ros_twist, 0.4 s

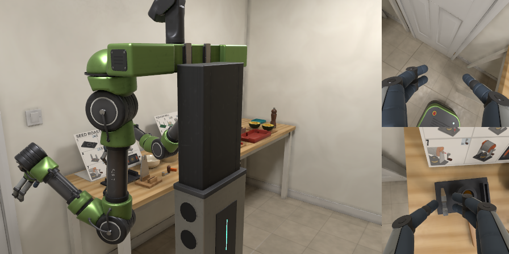R 740 -227 949, 34 -9 -94, -1 -100 9, 25, tips 0 -22 145, 12 21 147, -12 20 146. L 492 322 1051, 56 13 -82, 39 -91 12, 66, tips 0 42 145, 12 -41 147, -12 -41 146. Base. Camera -647 771 1560, 61 -76 -24, -78 -62 0

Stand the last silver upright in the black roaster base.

right_twist: {linear: {x: -0.014, y: -0.015, z: 0.079}, angular: {x: 0.00, y: 0.00, z: -0.31}}
right_gripper: {position: 0.027}
right_thumb: {thumb_x: 0.000, thumb_y: 0.000, thumb_z: 0.000}
right_index: {index_x: 0.000, index_y: 0.000, index_z: 0.000}
right_middle: {middle_x: 0.000, middle_y: 0.000, middle_z: 0.000}
left_twist: {linear: {x: 0.000, y: 0.000, z: 0.000}, angular: {x: 0.00, y: 0.00, z: 0.00}}
left_gripper: {position: 0.066}
left_thumb: {thumb_x: 0.000, thumb_y: 0.000, thumb_z: 0.000}
left_index: {index_x: 0.000, index_y: 0.000, index_z: 0.000}
left_middle: {middle_x: 0.000, middle_y: 0.000, middle_z: 0.000}
cmd_vel: {linear: {x: 0.000, y: 0.000}, angular: {z: 0.000}}
